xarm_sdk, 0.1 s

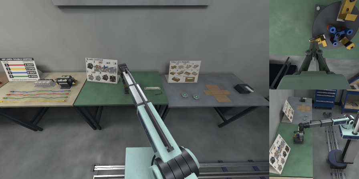R 770 270 116, 0 0 -100, 15 -99 0, 0. Base. Head -1 47. Camera 34 169 821, 68 -1 -73, -2 -100 0
arm.set_servo_cartesian([769.7, 270.3, 115.7, 179.8, 0.0, 8.8])
arm.set_gripper_position(0)
base.move(0.0, 0.0, 0.0)
head.move(-0.9, 46.8)

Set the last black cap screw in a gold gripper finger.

arm.set_servo_cartesian([767.1, 268.4, 112.7, 179.8, 0.1, 8.8])
base.move(0.0, -0.2, 0.0)
head.move(-0.8, 46.8)
